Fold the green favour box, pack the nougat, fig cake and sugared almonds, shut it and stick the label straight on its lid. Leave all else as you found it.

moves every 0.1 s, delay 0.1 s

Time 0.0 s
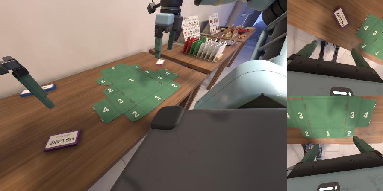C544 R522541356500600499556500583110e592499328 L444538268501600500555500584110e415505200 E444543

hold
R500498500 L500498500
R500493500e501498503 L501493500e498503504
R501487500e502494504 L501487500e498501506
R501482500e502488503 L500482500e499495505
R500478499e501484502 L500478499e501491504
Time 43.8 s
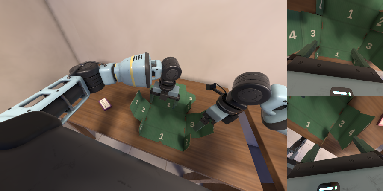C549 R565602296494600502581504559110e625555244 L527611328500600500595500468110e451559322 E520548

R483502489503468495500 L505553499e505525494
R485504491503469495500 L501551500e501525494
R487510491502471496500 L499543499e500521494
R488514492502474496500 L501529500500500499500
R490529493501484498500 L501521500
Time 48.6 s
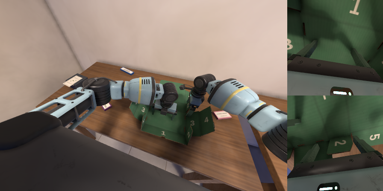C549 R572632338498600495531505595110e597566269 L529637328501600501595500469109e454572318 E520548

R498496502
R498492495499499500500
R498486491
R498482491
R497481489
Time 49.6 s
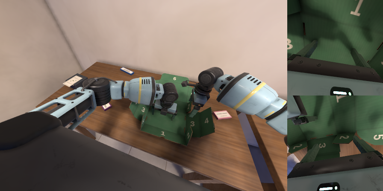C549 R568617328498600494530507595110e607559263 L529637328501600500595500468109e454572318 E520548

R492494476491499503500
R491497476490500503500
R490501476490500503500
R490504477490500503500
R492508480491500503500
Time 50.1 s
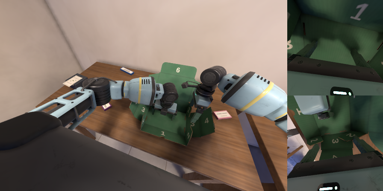C549 R564613316494598481529520593110e609560262 L529637328501600501595500468109e454572318 E520548

R494510484
R496511487
R497512489
R499512492502500499500
R501512495507500498500
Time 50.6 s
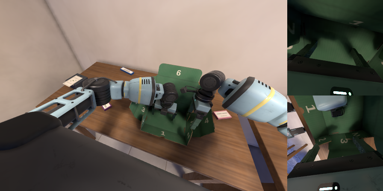C549 R561615309493597477529524593109e612562259 L530637328501600501595500468109e454572318 E520548

R503508501509500497500e508498492
R505503507508500497500
R506501513508500497500
R505503514508500498500
R504506511505500499500
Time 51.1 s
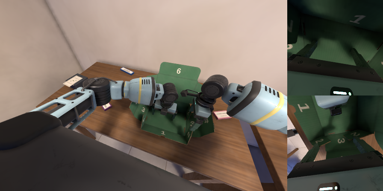C549 R563616311498600495529505595110e615560256 L530637328501600501595500468109e454572318 E520548

R503508507502500499500
hold
hold
hold
R500511503500500500460
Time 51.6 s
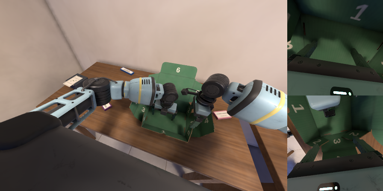C549 R564616313499600498529502596110e615560256 L530637328501600501595500468109e454572318 E520548

R500514504499500500460
R500516504499500501460
R500517504499500501460
R500518504499500500460
R500518504499500500460
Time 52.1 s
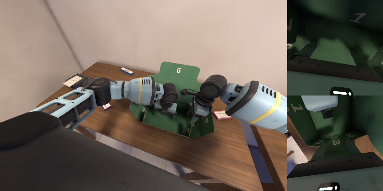C549 R563618315499600498529502596049e614562257 L530637328501600501595500468109e454572319 E520548

R500517504499500501467
R500516504
R500512503
R501509503
hold
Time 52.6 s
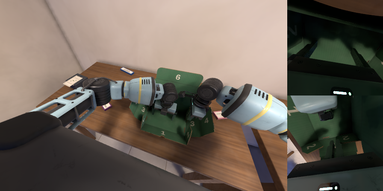C549 R563622315499600498530503595007e613564258 L530637328501600501595500468109e454572319 E520548

hold
R501500500500500499540
R501492496501500499540
R500480491501500500540
R499473487501501500540
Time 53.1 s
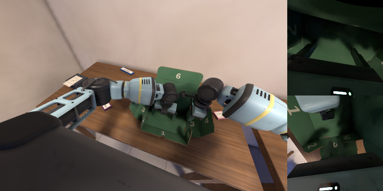C549 R563619313499600499530501595030e615562256 L530637328501600500595500468109e454572318 E520548

R499477489501501500540
R499486493500500500540e505490497
R500494498500500500540
R500499500500500500530
hold
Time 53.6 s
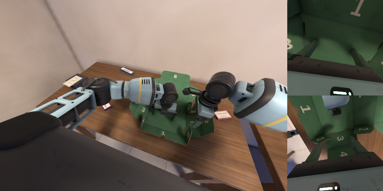C549 R562610309500600500531500595102e618558254 L530637328501600501595500468109e454572318 E520548

R501501503
R503501510499500500500
R506502519
R510503530498500501500
R513504538497500501500
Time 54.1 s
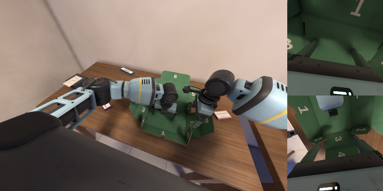C549 R564610314500600499531501595110e615558258 L530637328501600501595500468109e454572318 E520548

R514504542498500501500
R513507541498500501500
R510519530
R505530516
R502529506e494510502
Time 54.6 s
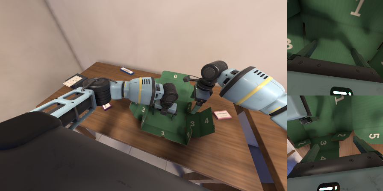C549 R570616333498600495531506595110e604560266 L530637328501600500595500468109e454572318 E520548

R501520502500500500500
R501510501
hold
hold
R500502498
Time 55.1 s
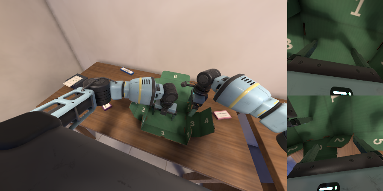C549 R570623333498600495531505595110e603562266 L530637328501600501595500468109e454572318 E520548

R499502494
R497496488
R495488484499500500500
R494485480496500501500
R493486478493500502500
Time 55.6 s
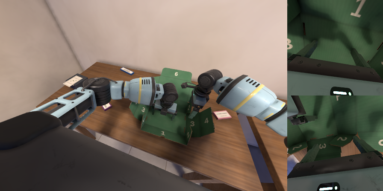C549 R568620327498600494531506595110e608561263 L530637328501600501595500468109e454572318 E520548

R491489477491500503500
R491492476491500503500
R490497476491500503500e504499497
R490501477491500504500
R493504481493500503500
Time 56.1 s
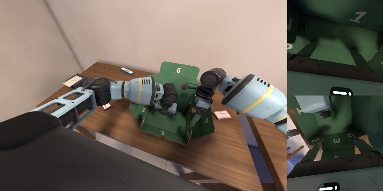C549 R563615314493598479530522593110e610561261 L530637328501600501595500468109e454572318 E520548

R495506486495499501500
R496506488
R496507489499500500500
R499508492505501499500
R501509495509500497500
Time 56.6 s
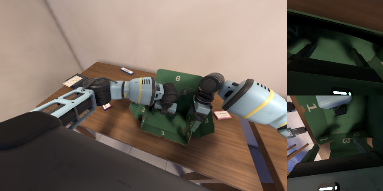C549 R561617307492597477530525592110e613563258 L530637328501600501595500468109e454572318 E520548

R503505501510500496500
R505501507509501497500
R506500513509501497500
R506502515508500497500
R504505512505500498500
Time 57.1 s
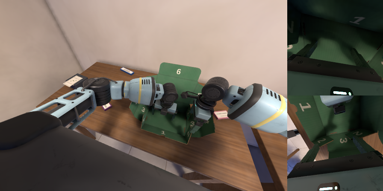C549 R562617309498600495531505595110e616562255 L530637328501600501595500468109e454572318 E520548

R503507508
R502508505
hold
hold
hold
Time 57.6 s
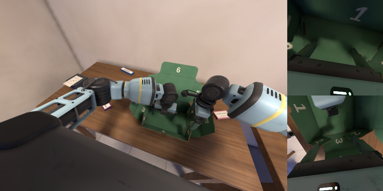C549 R563616311499600498531502595109e616561256 L530637328501600501595500468109e454572319 E520548

R502512504500500500460
R502516506500500500460
R501516504499500500460
hold
hold
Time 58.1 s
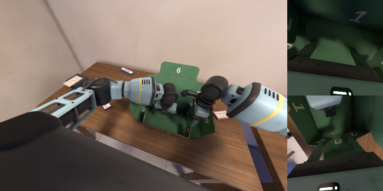C549 R563618313499600498531502595066e615562256 L530637328501600501595500468109e454572319 E520548

hold
hold
hold
R499515502500500500460
R498521503500500500460
R498522503500500500460
